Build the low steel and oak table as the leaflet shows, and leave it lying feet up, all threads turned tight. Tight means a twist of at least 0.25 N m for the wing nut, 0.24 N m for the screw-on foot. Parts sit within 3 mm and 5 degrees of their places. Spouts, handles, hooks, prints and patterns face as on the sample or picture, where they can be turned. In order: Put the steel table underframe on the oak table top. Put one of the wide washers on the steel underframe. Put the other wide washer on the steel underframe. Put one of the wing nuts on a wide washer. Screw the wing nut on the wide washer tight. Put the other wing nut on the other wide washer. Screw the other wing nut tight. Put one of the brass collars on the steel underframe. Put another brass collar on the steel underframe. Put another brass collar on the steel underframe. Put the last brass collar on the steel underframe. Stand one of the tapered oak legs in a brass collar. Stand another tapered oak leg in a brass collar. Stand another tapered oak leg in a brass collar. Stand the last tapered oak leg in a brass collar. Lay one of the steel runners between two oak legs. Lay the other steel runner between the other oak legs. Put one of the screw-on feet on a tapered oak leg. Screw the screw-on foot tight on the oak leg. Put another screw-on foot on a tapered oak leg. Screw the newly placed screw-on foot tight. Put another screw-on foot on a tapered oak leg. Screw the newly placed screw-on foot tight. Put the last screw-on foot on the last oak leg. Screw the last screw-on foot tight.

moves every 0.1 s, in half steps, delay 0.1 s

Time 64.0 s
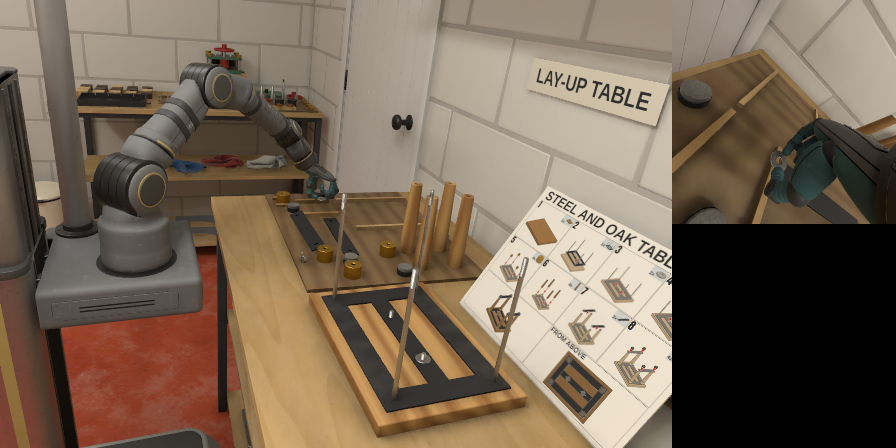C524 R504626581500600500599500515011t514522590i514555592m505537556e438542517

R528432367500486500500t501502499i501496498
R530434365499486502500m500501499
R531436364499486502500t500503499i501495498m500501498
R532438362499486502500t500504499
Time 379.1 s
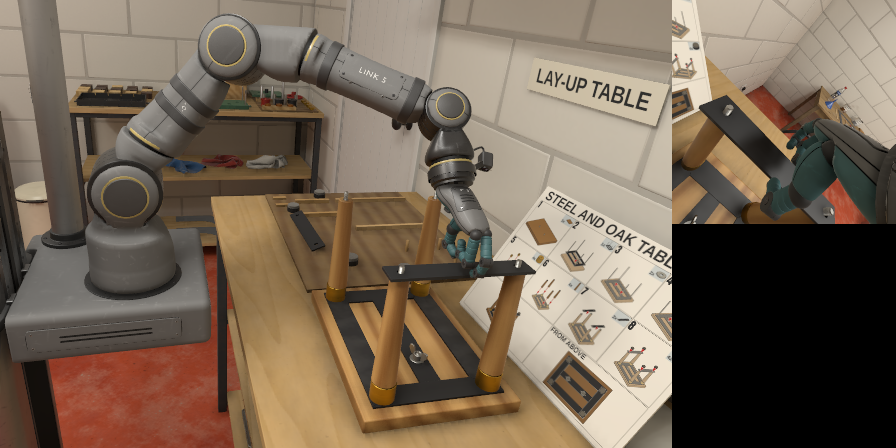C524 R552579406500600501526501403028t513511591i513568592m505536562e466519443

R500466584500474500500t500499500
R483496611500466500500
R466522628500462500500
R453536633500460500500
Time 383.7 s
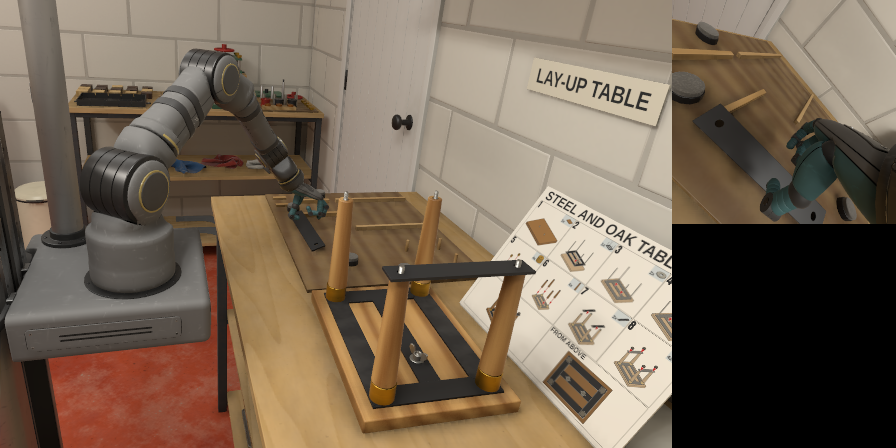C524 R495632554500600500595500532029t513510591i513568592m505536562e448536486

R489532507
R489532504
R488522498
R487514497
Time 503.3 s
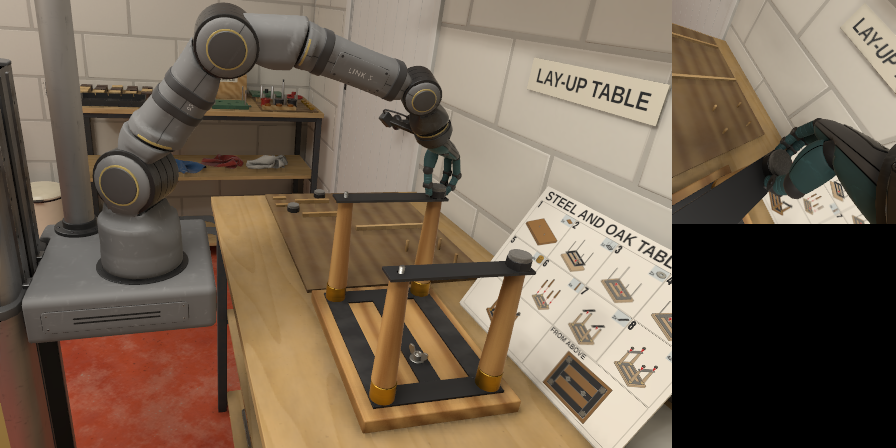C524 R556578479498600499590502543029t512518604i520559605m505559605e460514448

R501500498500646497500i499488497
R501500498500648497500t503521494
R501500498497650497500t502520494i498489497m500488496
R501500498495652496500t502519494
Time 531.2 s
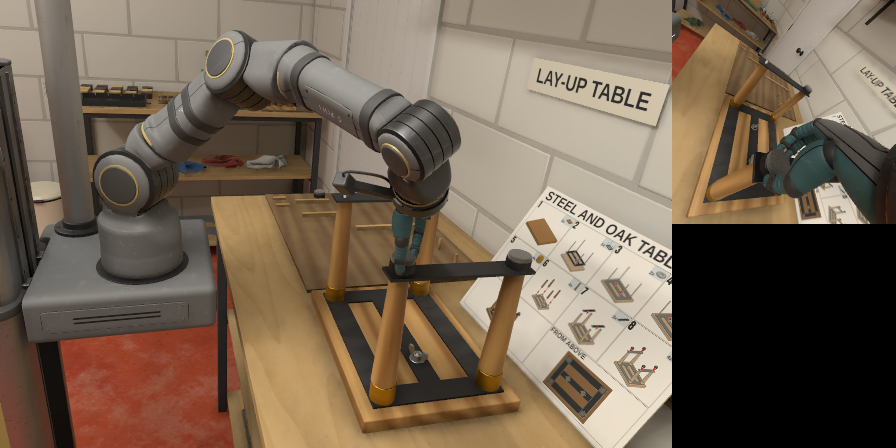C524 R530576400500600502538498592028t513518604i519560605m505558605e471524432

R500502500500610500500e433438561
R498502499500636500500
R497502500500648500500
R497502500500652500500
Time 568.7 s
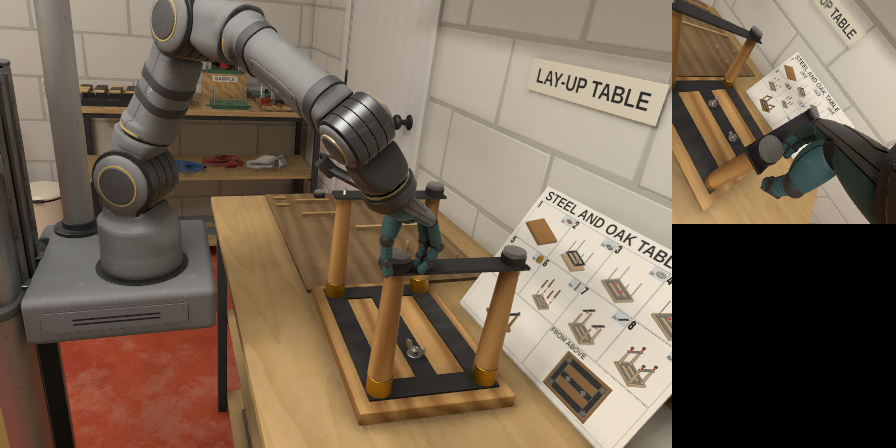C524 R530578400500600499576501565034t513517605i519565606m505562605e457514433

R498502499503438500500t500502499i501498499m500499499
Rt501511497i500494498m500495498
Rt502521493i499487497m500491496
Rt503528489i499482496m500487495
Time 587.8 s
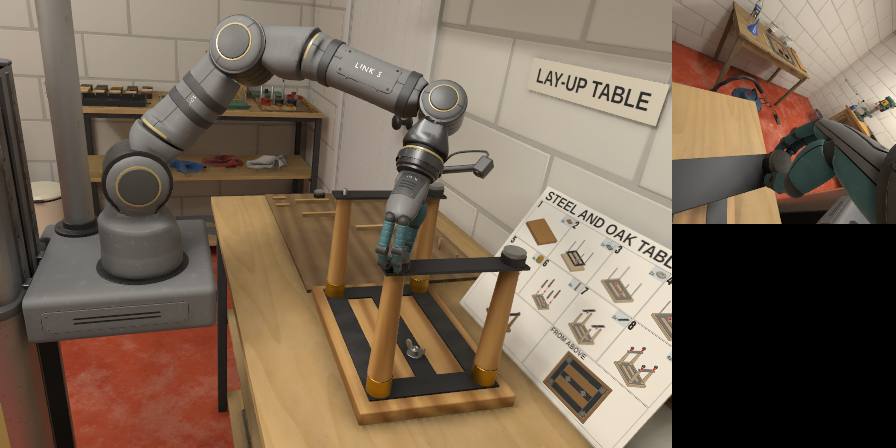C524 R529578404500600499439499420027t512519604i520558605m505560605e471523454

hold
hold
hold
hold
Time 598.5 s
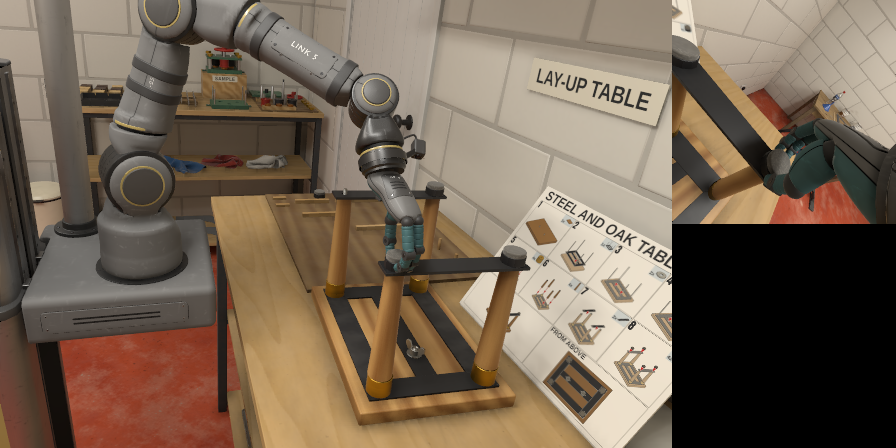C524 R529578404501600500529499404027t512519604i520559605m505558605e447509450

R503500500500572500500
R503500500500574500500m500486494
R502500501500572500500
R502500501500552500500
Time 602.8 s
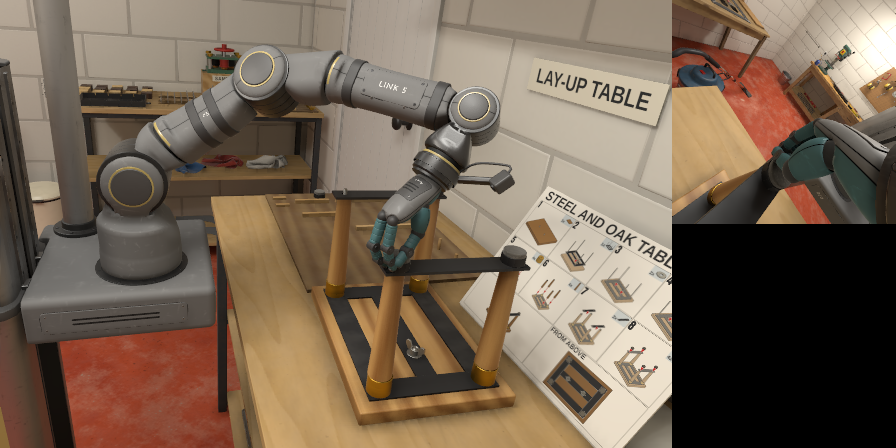C524 R528578401500600499414499449000t524546596i519549605m505552605e478530450

R501500483t492508497i498485494m499482493
R502496479t492508496i498485494
R504492477t493510495
R504486480t494512493i499484493
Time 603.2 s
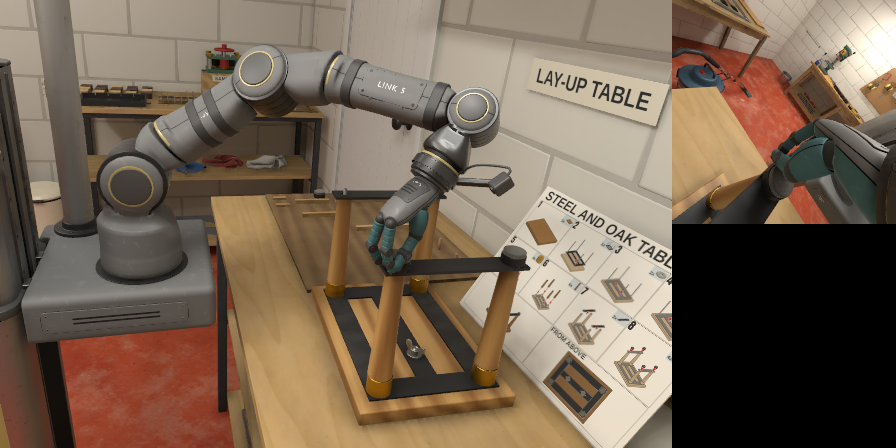C524 R527577399499600500414499449000t522544598i518548605m501545604e479530449

R506480484
R503482490i497484493m503490494
R504488495i493485494
Rt499512493m501494497
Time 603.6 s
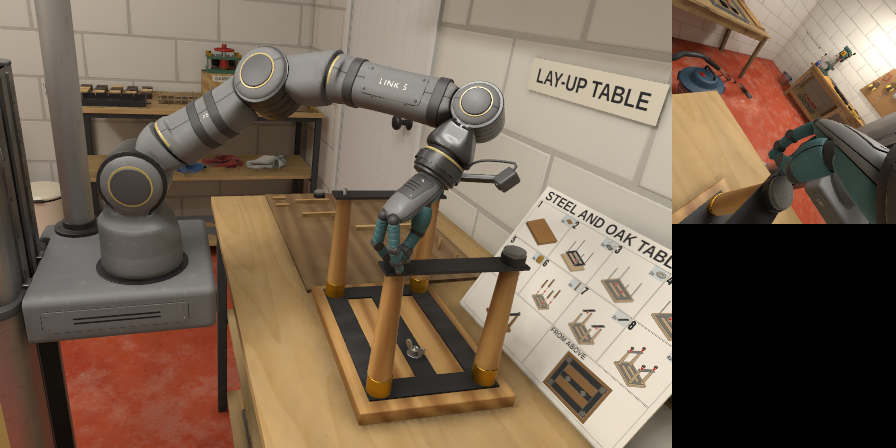C524 R528575397500600500414500449000t514549596i521541602m504536599e479531447

Rt502507497
Rt501501501i497496499m500500502
R500496500t497485509i500503503m501508507
R500484500500498500500t497486508m501508506
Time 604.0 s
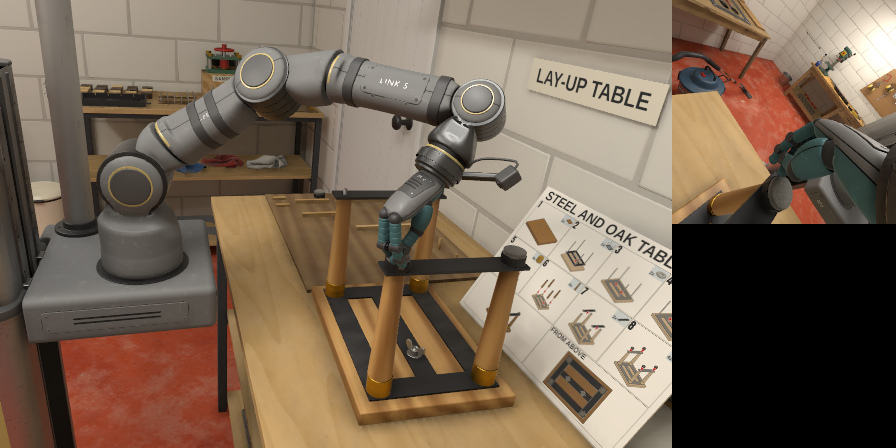C524 R528575397500600500414500449000t514549598i520542604m504534600e479531447

R500474503500492500500t498480507i501508502m500514505
R500476506500478500500t498477505i501512501m500518503
R502484510500464500500t498475504i501515501m500522504
R502492513500456500500t498472503i501517501m500523504
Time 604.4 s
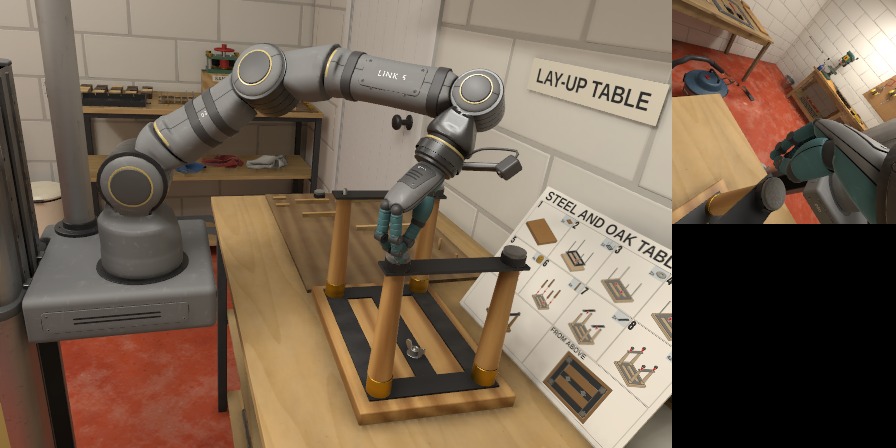C524 R528571397500600500419500441007t513531604i522553606m504549604e477528448

R501496514500452500500t499478501i500516500m500520502
R500498513500450500500i499512499
R500498513500450500500m501508500
R502498513500450500500
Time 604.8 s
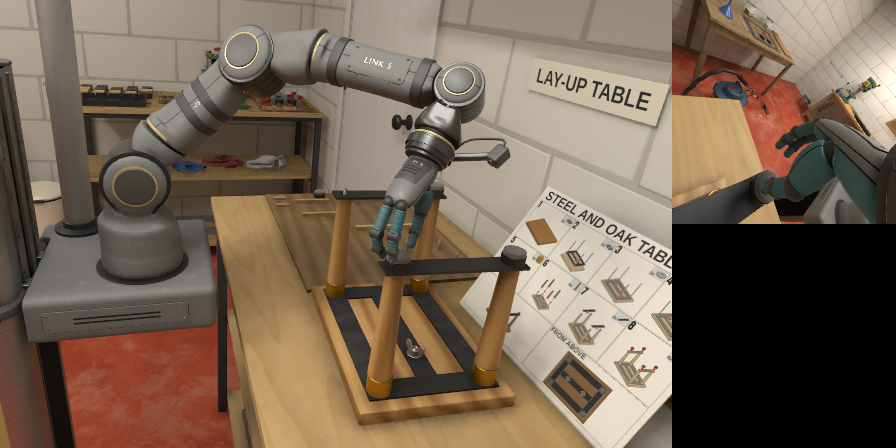C524 R528571399500600500437500422045t512511605i522568606m505568606e471522453

R502498513500450500500i499501500
R502500513500450500500t501500500i499500500
R502500513500450500500
R501502514500450500500
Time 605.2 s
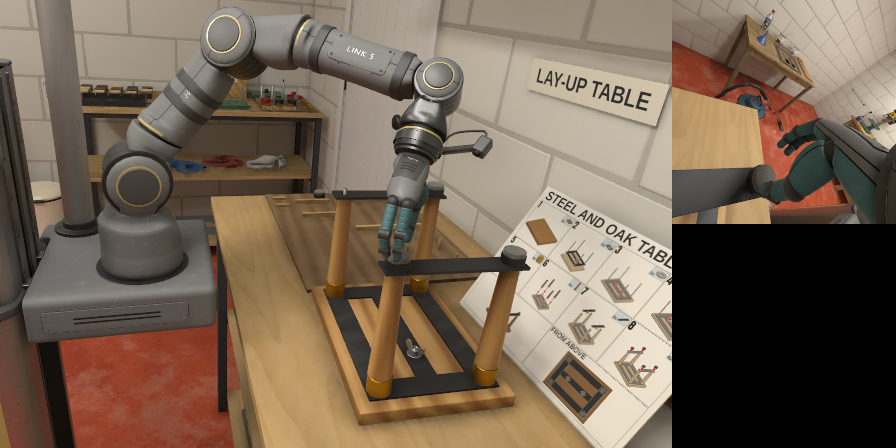C524 R528571401500600500460500408047t512509605i521569606m505569605e463517454

R502508513500454500500
R501520508500466500500
R500532506500480500500
R502536501500490500500
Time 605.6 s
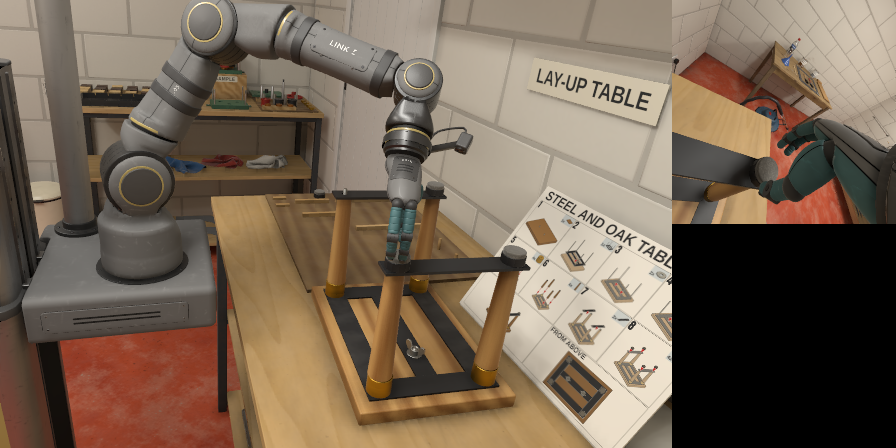C524 R528573403500600500480500402047t513510605i520569606m505569605e458514454

R502534501
R500524500
hold
hold
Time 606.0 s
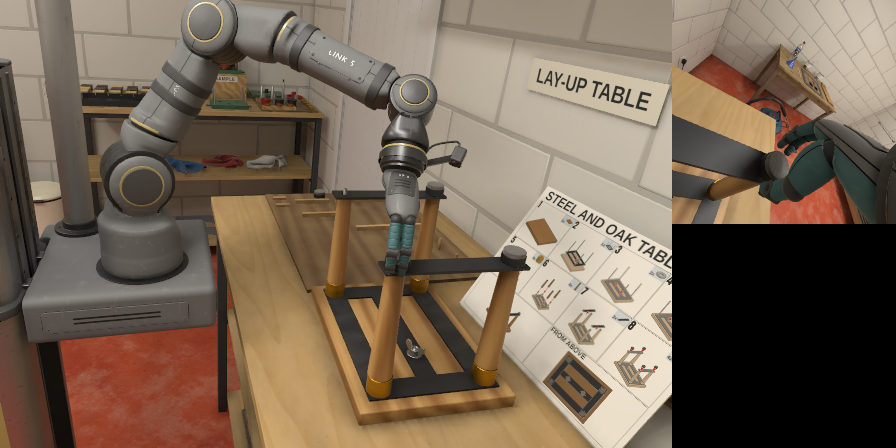C524 R529578403500600500482500402047t513510605i520569606m505569605e458514455

hold
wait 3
R504498501t500503500i500496500m500497500
R505498504t500507500i499497500
R505498504t500502500i500498500m500498500
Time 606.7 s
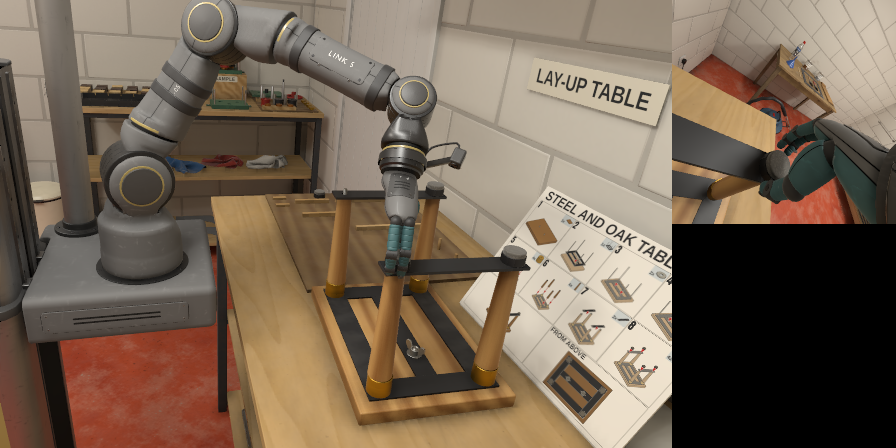C524 R529578403500600500482500402042t513512605i520567606m505567605e458514455

Rt500505500i500494500m500495500
Rt500504500m500495500
R503500500i500494500m500495500
Rt500504500i500495500m500495500
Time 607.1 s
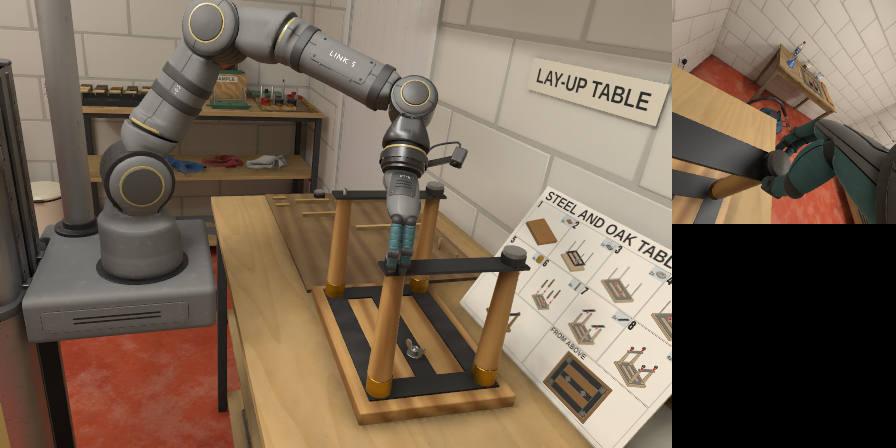C524 R529578404500600500482500402033t513516605i520561606m505562605e458514455

Rt500505499i499496499m500498499
Rt501515497i499492498m500494498
Rt502523494i499489497m500491497
hold
Rt502524493i498487497m499489497
Rt502525492i498486496m499488496
hold
Rt502526491m500488496
R500500500500502500500t502527491i498486496
R500500500500512500500m500487496
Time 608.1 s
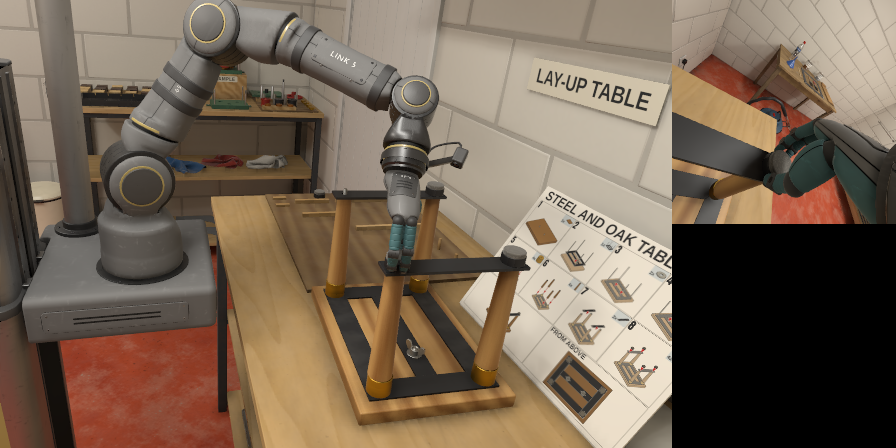C524 R529578404500600500482500402027t513519604i520558605m505559605e459514455

R500500500500524500500t502528490i498485496m500487495
R500500500500538500500m500486495
R500500500500548500500t504530488i498484495
R498500499502554501500t505531488m499484494
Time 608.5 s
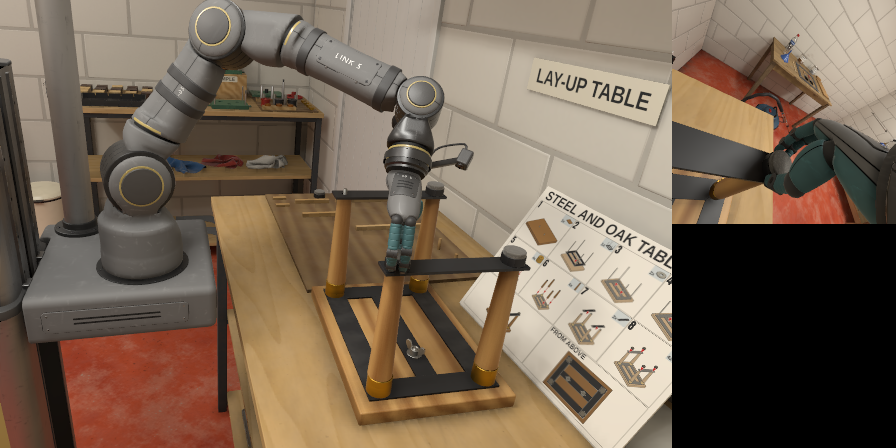C524 R529578404500600500469500405027t510519604i521558605m506560605e463517456

R497500500502554501500t507531488
R497500500502542501500t509531488
hold
Rt514531488m498482493
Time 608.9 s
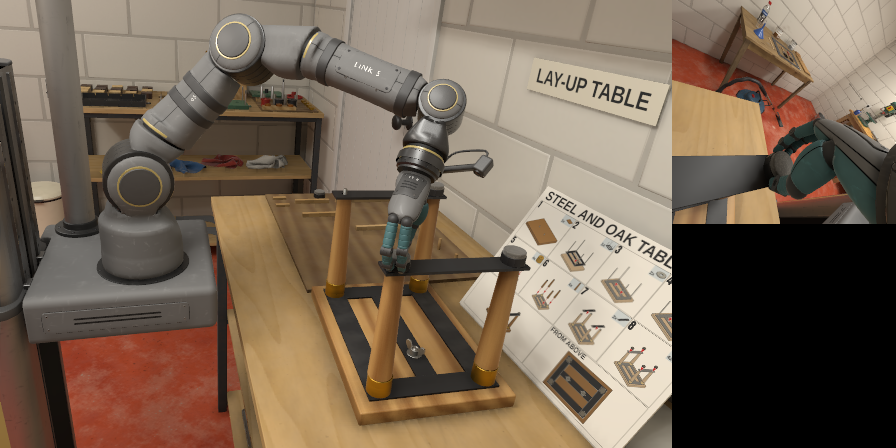C524 R530578403500600500446500416025t505520604i522556605m507561605e469522455

R495498503500506500500
Rt517531488
hold
Rt513524493i497490497m498486495
Rt505509499i499496499m499495499
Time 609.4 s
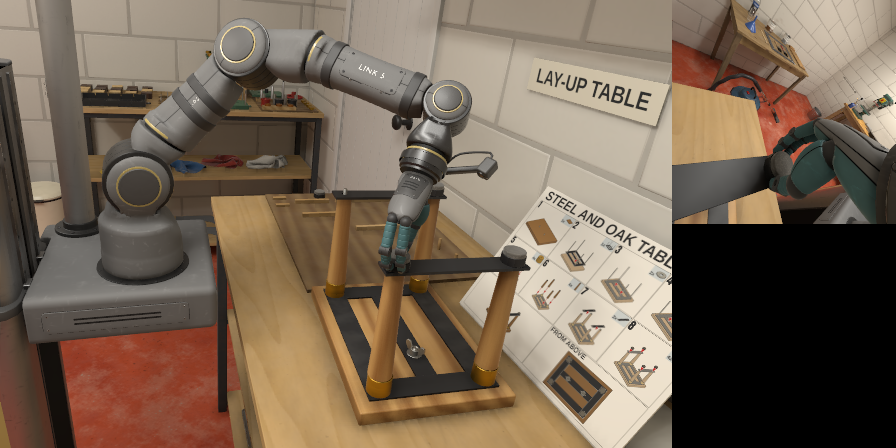C524 R530578403500600500444500417026t504520604i522556605m507561605e469522455

Rt499500500i500501500m500501500
Rt500499500i500501500m500501500
Rt500498500i500502500m500501500
Rt501498500i499502500m500502500
Rt502494500i499506500m500505500
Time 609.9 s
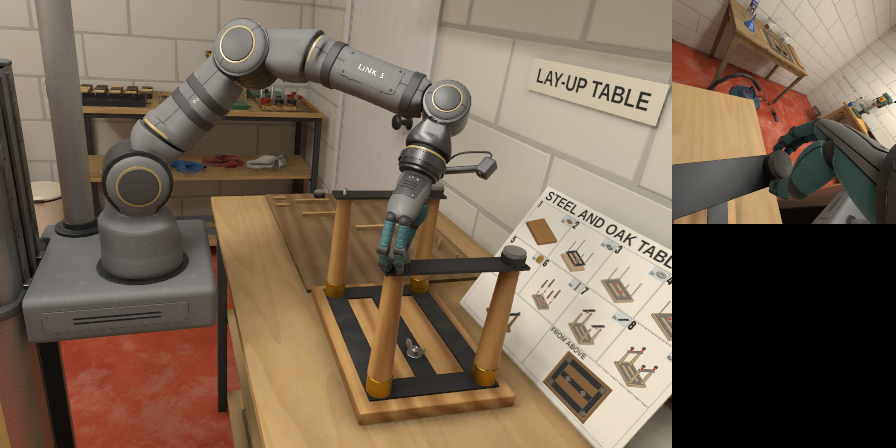C524 R529578404500600500443500418031t504517604i523559605m507563606e469522455

Rt505492500i499510500m499508500
Rt506494501i498510500m499505500
Rt506497501i498505500m499501500
Rm499498500
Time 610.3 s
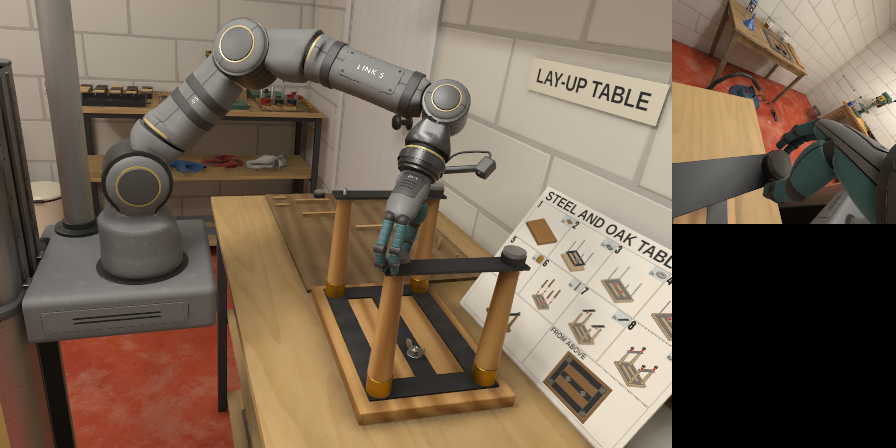C524 R529578404500600500443500418046t510510604i521569605m506570606e469522455

Rt503500500i499499500
hold
Ri500499500
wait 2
R500484500
R500468500500498500500t500499500i500501500m500501500
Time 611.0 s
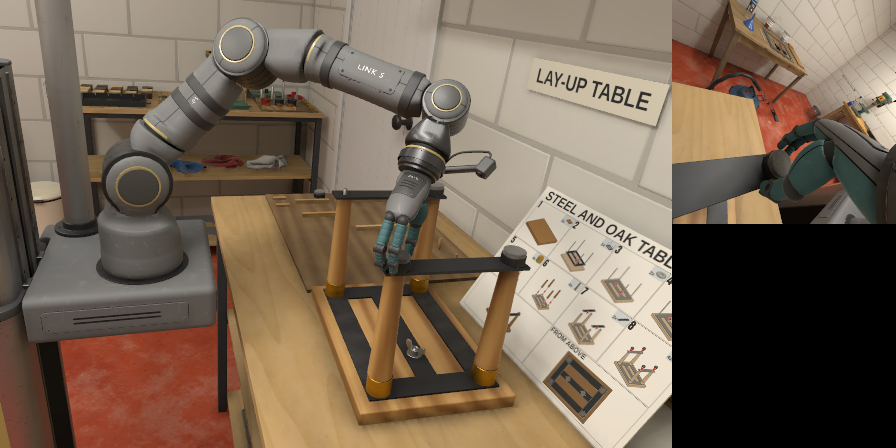C524 R529577404500600500443500418045t512511605i520568605m505568606e469522455

R496446502500492500500
R494434510500484500500
R493438539500474500500
R498450571500464500500
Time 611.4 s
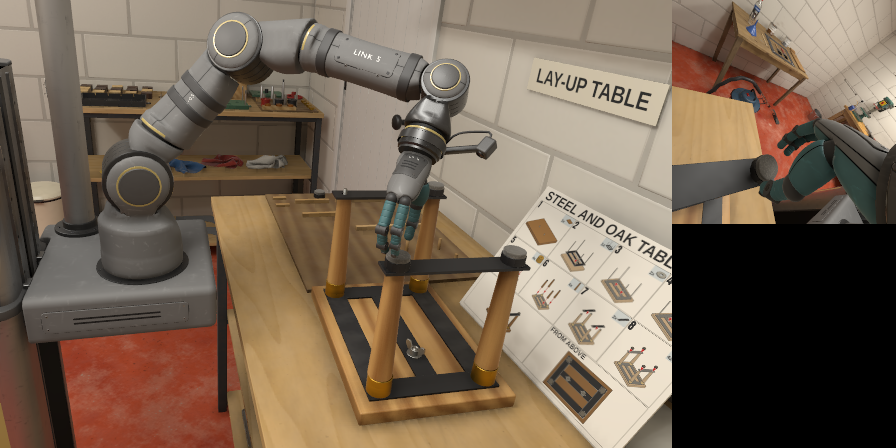C524 R529568405500600500449500414046t512510605i520569605m505569606e466519455

R502464601500458500500
R503474618499454502500
R505480624499452502500
R507484626499452502500
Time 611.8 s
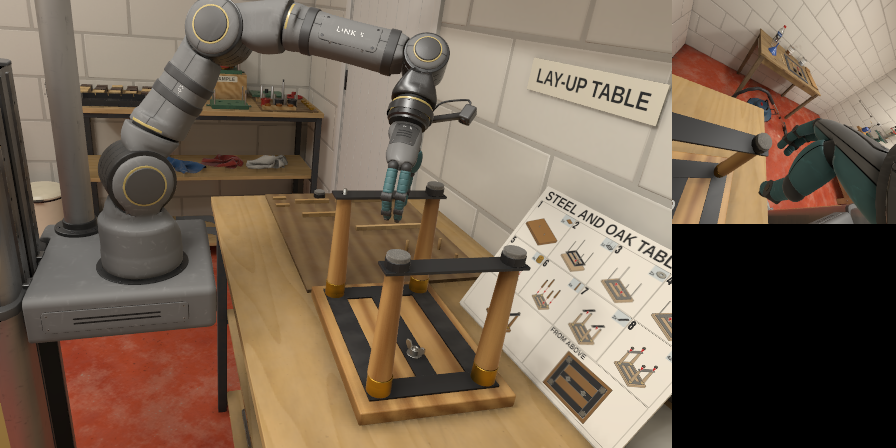C524 R529563422500600499471499404046t512510605i520569605m505569606e456514459

R507492616500454500500
R506500602500458500500
R505512575502466501500
R504518548502474501500
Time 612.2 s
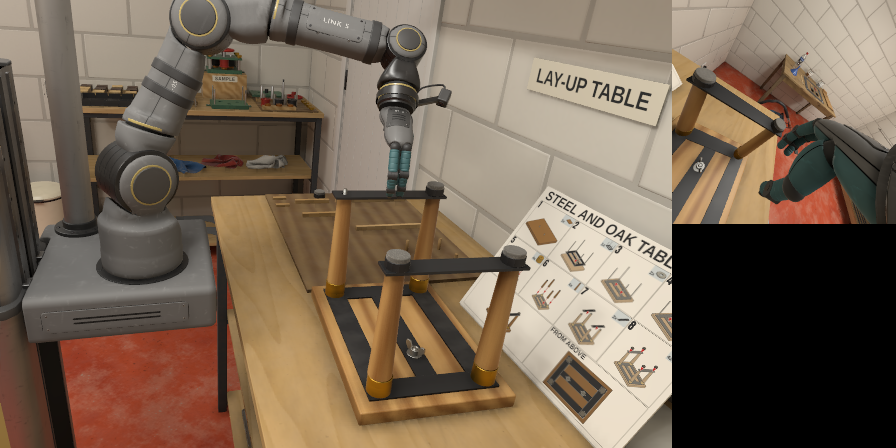C524 R530563439500600499494499400046t512510605i520569605m505569606e450511460

R502518525502482501500
hold
hold
hold
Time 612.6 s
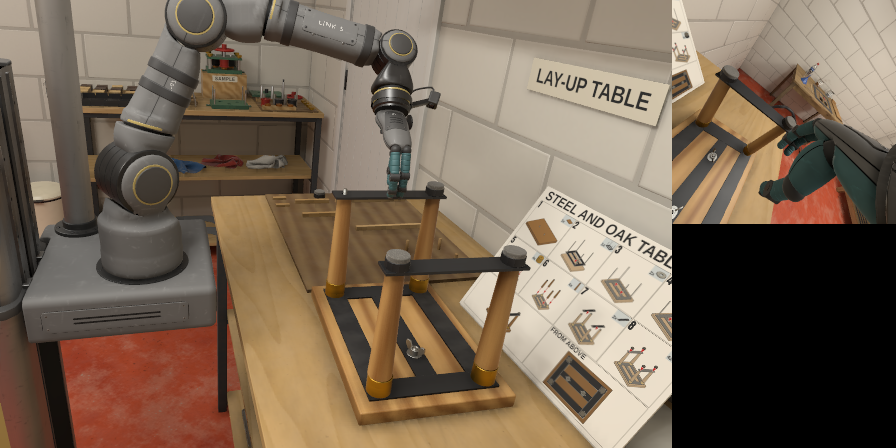C524 R530565442500600499502499400046t512510605i520569605m505569606e449511460

hold
B500503500
B498511500
B496523500
B493535500
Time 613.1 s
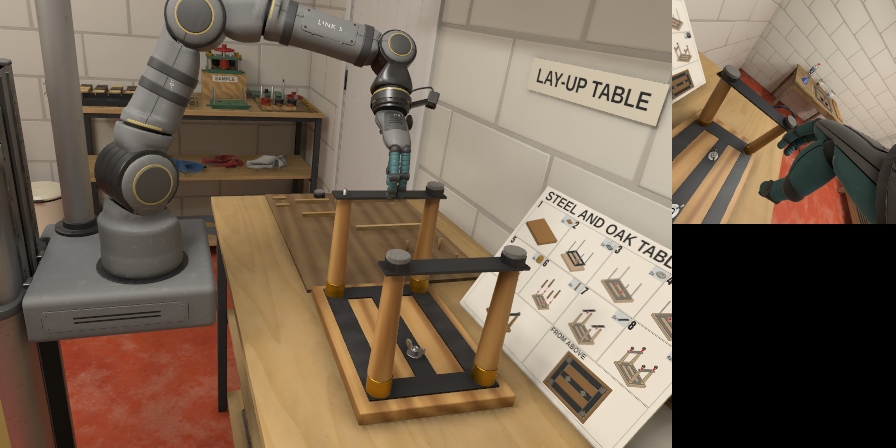C524 R529565444499600500502500400046t512510605i520569605m505569606e447511464

B491546500
B490555501
B489561501
B488564500
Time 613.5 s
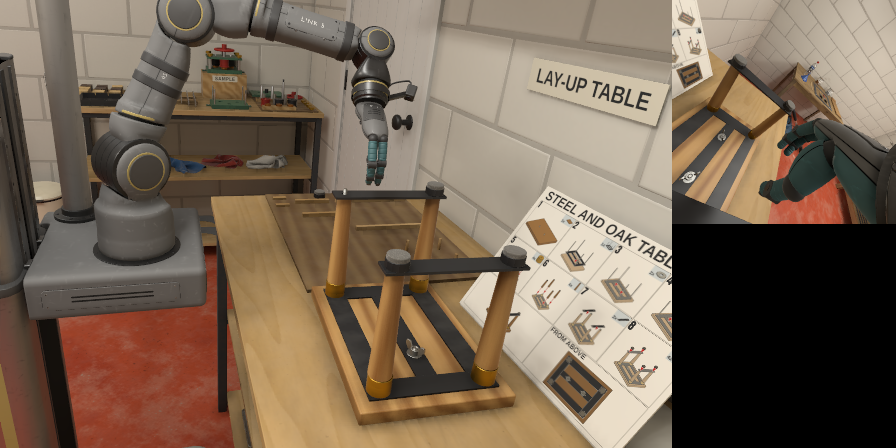C524 R519565463500600500502500400046t512510605i520569605m505569606e437511484

B487566500
B488565500
B489561500
B490555500
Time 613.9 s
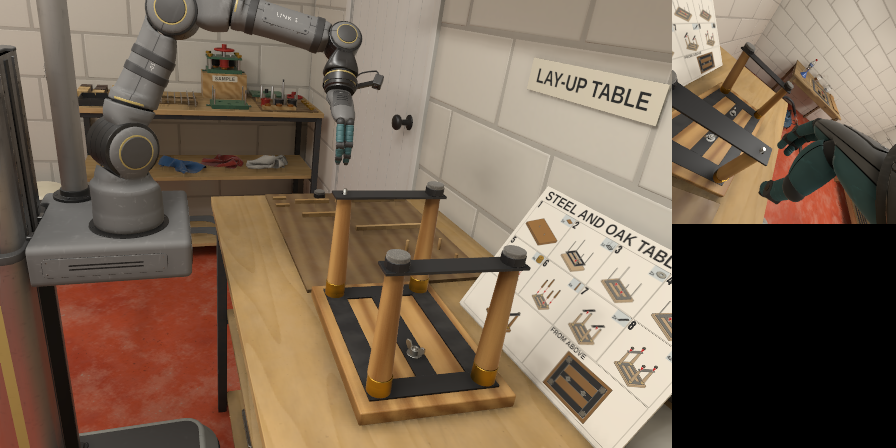C524 R506565488500600499502499400046t512510605i520569605m505569606e424511508

B491547501
B493536501
B495524500
B498512500
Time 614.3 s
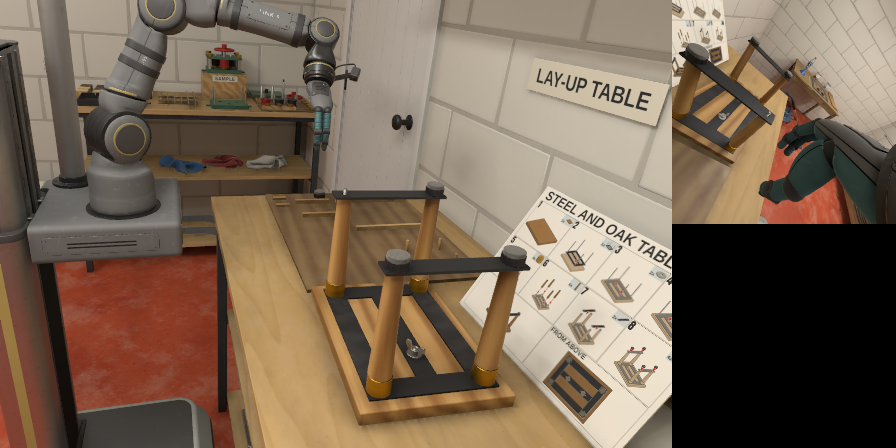C524 R498565505500600499502499400046t512510605i520569605m505569606e417511523

hold
hold
hold
hold
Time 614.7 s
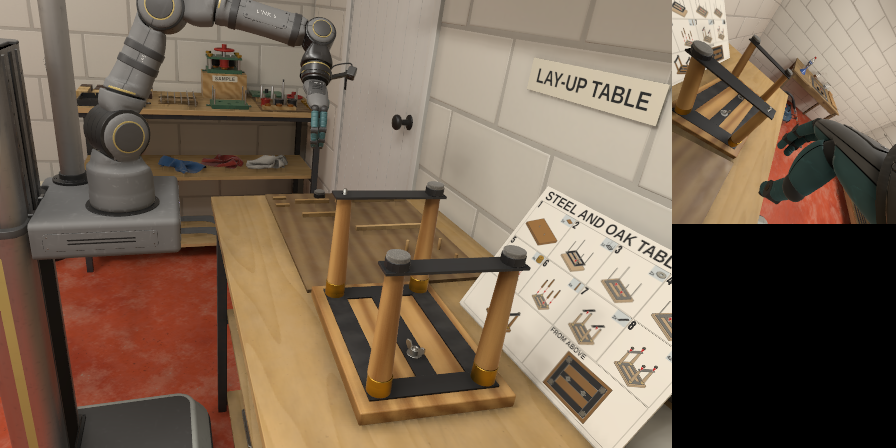C524 R497565506500600499502500400046t512510605i520569605m505569606e417511524

hold
hold
R502494513500492500500
R503492531500482500500
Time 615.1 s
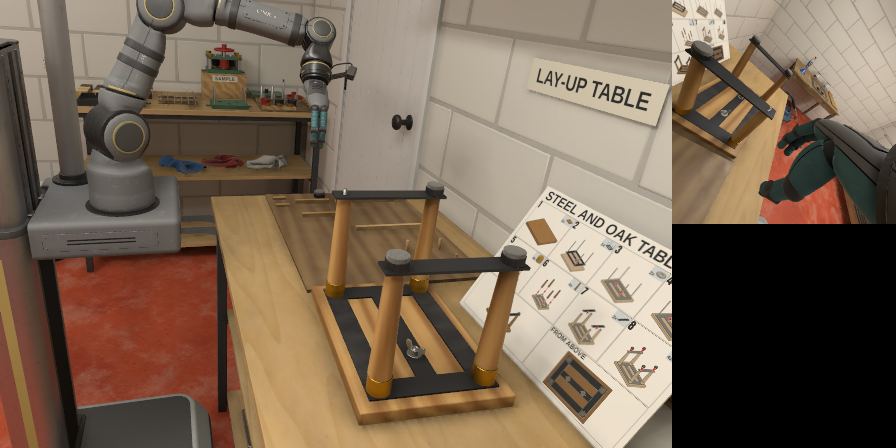C524 R497565506500600499503499400046t512510605i520569605m505569606e417511524

R504502558500468500500
R505518580500460500500
R506536599500454500500
R508546609500450500500
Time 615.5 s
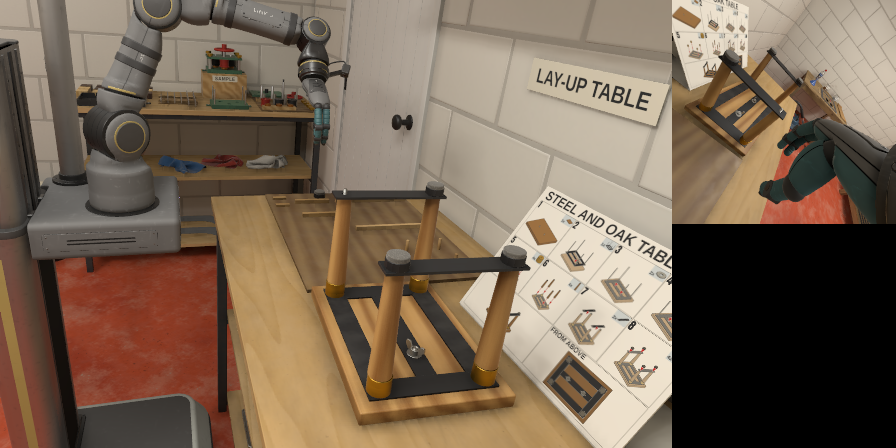C524 R498567517500600499521499402046t512510605i520569605m505569606e414510524

R507556616500448500500
R507560619500448500500
R508562621500448500500
R508566621500448500500
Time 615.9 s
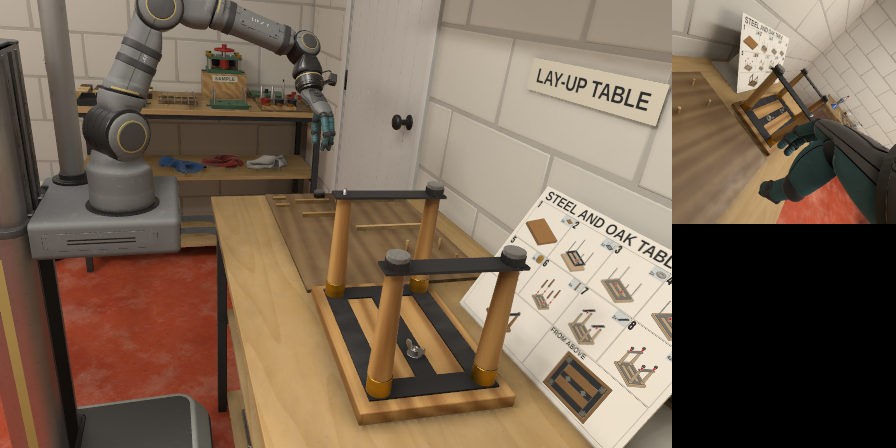C524 R499576535500600498548499412046t512510605i520569605m505569606e414511528

R508568621500448500500
R508568621501448498500
R506570623501448498500
R508570621501448498500
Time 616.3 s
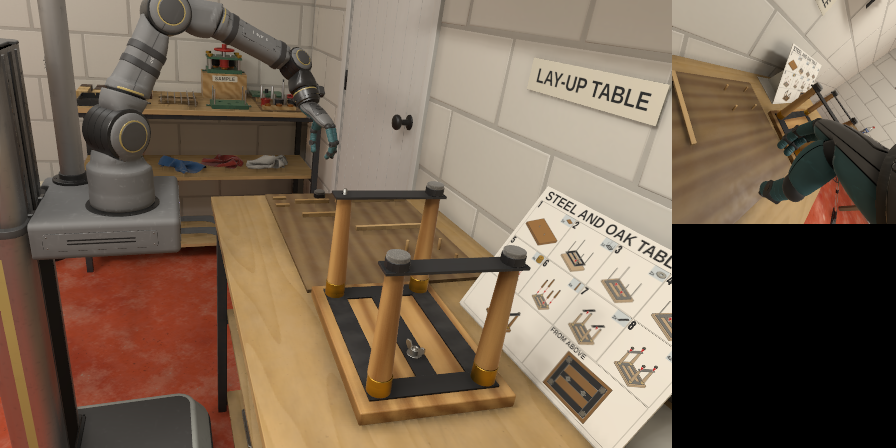C524 R500586555501600498570498429046t512510605i520569605m505569606e415514535

R506572623501448498500
R506572623500448500500
R508572621501448498500
R506572620501448498500
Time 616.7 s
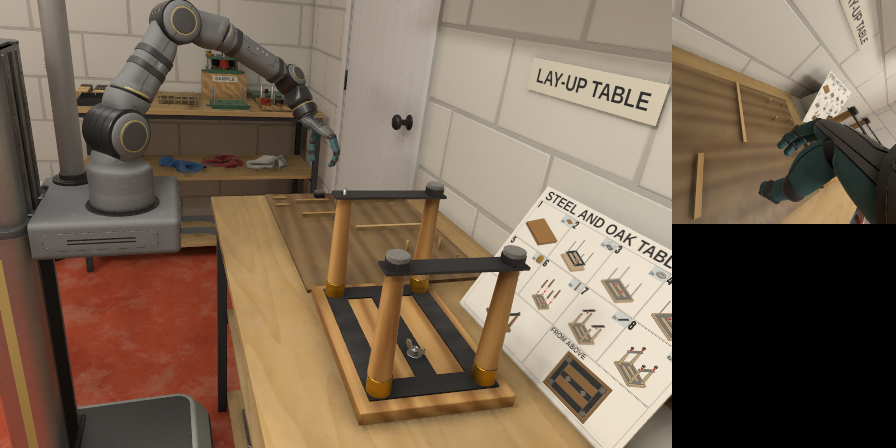C524 R501598574501600498587498451046t512510605i520569605m505569606e418520543

R506572617503448500500
R504570616503448500500
R506570614502448501500
R505570612501448498500
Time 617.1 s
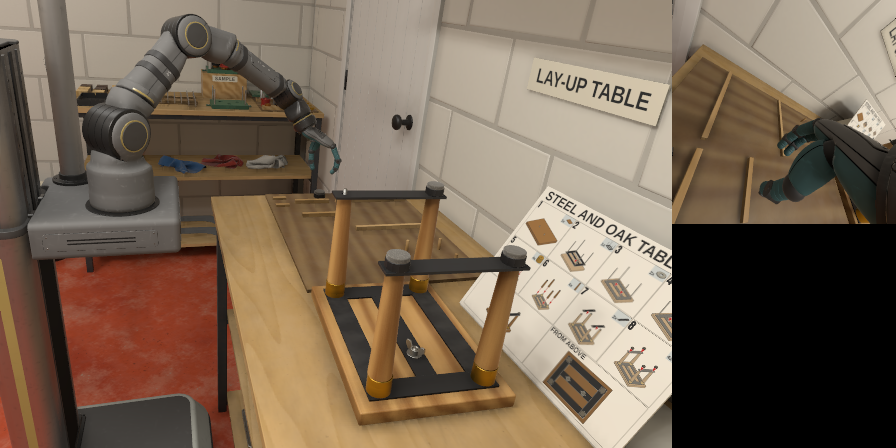C524 R502609593502600499597498477046t512510605i520569605m505569606e422528550

R504568608501448498500
R503568602501448498500
R501564595501450498500
R500562584501452498500
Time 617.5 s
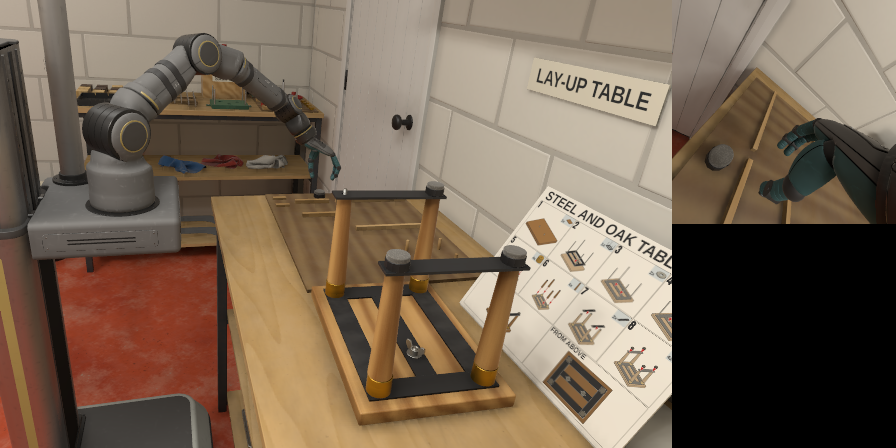C524 R502620610502600499600498505046t512510605i520569605m505569606e426537555

R496552564501458498500
R494540545503464500500
R493524523
R497512510
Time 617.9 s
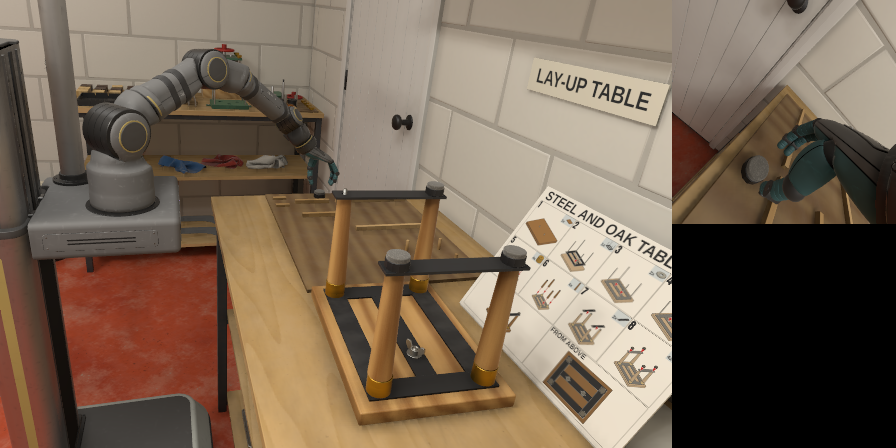C524 R501627619502600500597497526046t512510605i520569605m505569606e429543557

hold
R501500498500498500500
hold
hold
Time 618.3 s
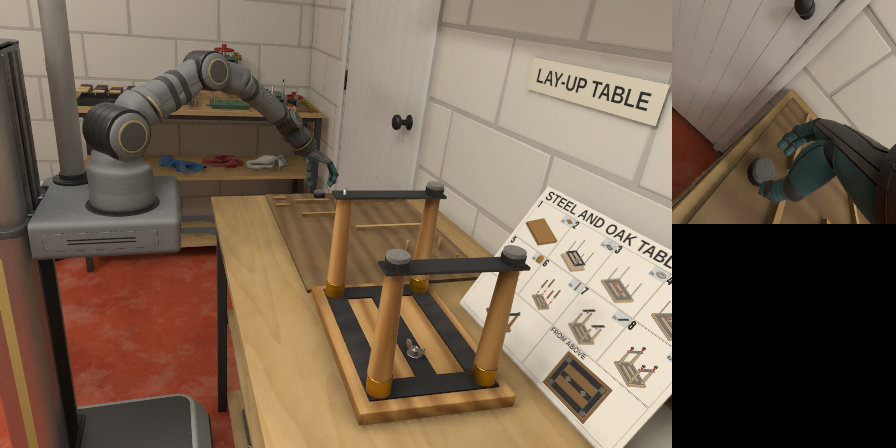C524 R501628619503600501596497528046t512510605i520569605m505569606e430544557

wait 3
R501516498
R501532498
R500544500
R501544498
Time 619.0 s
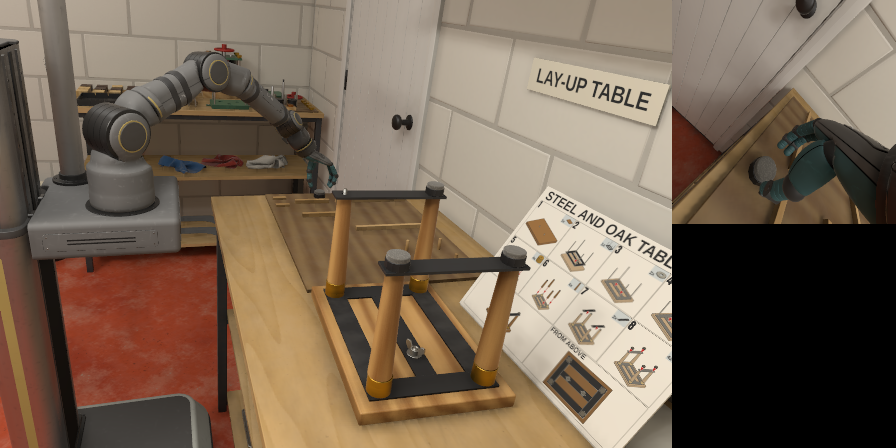C524 R501631619502600501596497528046t512510605i520569605m505569606e430546558

R500532497
hold
hold
Rt500503500i500497500m500497500
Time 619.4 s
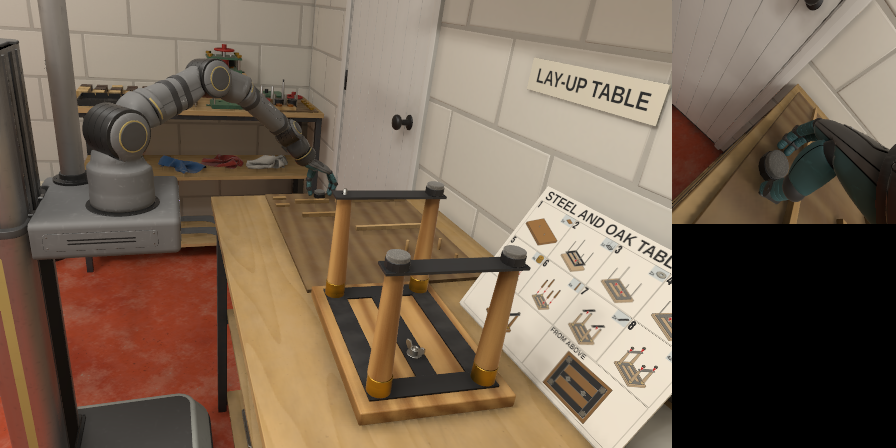C524 R501636619503600501596497528046t512510605i520569605m505569606e430549559

Rt500505500i500495500m500495500
Ri500495500m500495500
Rt500505500i500495500m500494500
Rt500504500i500495500m500494500
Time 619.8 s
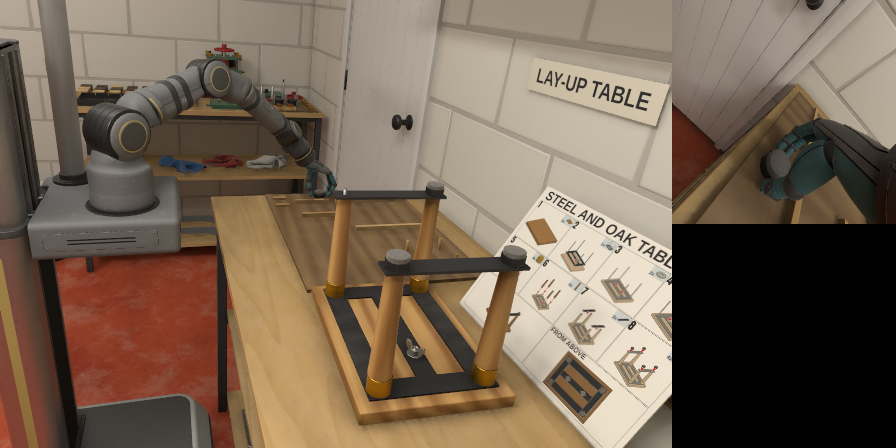C524 R501636619503600501596497528038t512514605i520564605m505564606e430549559

Rt500504500i500495500m500494500
Rt500504500i500495500m500494500
Rt500499500i500497500m500499500
Rt501508498i499497499m500496498
